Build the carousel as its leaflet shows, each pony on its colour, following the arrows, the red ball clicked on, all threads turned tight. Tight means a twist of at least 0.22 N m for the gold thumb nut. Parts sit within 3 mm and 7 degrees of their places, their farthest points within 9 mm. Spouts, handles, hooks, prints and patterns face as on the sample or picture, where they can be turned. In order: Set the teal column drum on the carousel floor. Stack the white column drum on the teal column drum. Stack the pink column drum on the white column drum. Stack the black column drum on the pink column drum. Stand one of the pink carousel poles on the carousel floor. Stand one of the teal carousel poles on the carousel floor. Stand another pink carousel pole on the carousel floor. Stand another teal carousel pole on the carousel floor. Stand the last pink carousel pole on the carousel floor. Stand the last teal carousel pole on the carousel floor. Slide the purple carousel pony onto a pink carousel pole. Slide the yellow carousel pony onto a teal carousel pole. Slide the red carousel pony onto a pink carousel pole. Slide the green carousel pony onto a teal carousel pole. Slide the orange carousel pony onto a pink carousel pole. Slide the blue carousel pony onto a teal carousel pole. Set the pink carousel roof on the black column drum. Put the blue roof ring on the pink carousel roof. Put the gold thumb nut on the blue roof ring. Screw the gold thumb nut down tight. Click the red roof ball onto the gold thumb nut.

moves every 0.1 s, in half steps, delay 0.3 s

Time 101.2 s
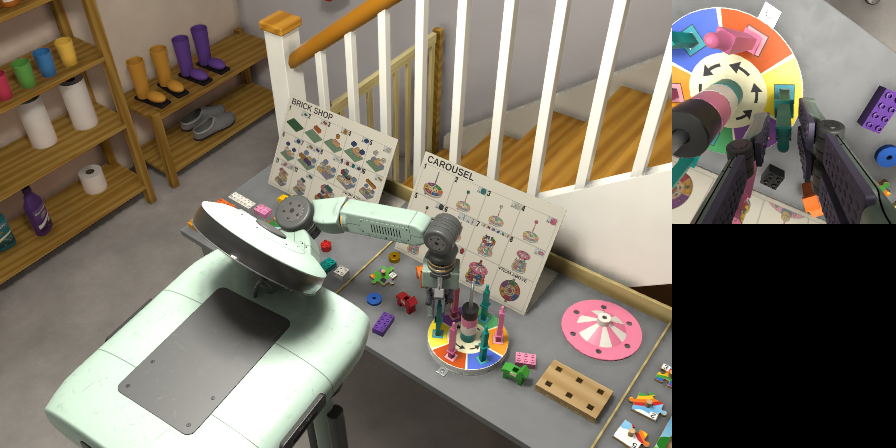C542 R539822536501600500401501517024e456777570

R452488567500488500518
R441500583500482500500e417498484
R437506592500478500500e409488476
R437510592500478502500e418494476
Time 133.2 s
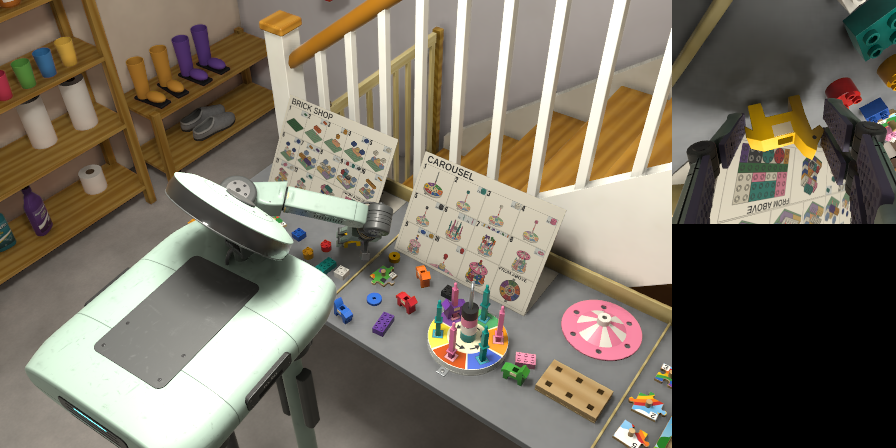C542 R486847621470579554405472487065e417775585

hold
hold
R500500500498498500513
hold
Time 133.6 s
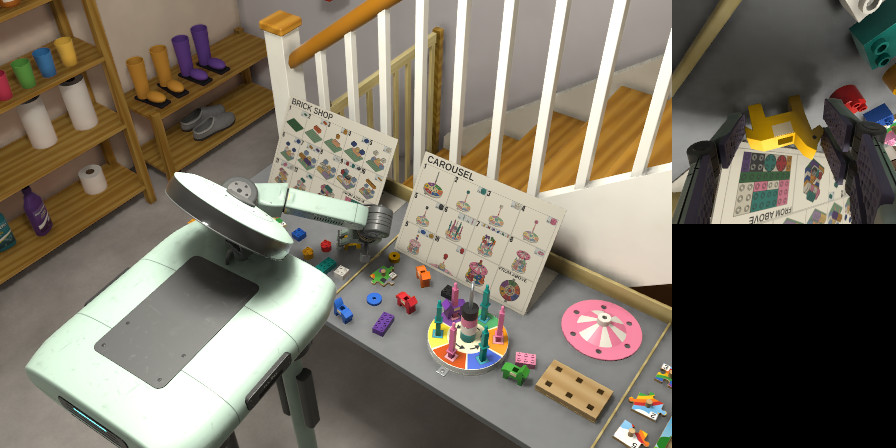C542 R486849621470579554405472487065e418775585

R500500500500500500500
hold
hold
hold
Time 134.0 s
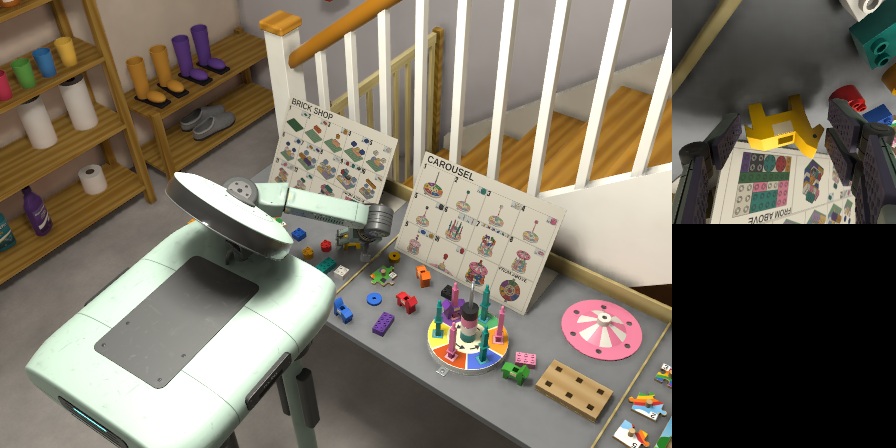C542 R486848621469579553405472486079e418775586

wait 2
R505490493
R509478486
R512470479500498500500
R512468479498494498500
R507478484495484497500
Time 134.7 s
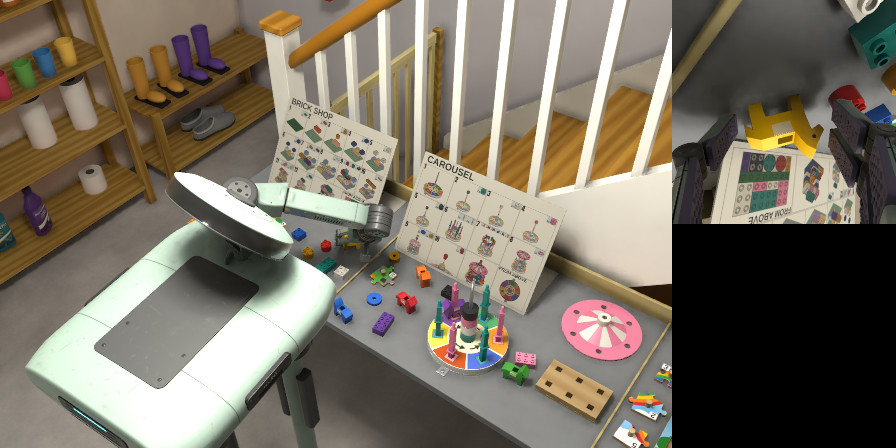C542 R487847619469579553405472487078e418774585

R504488491493474493500
R503494493490468492500
R503492493490466492500
R503492493490464490500
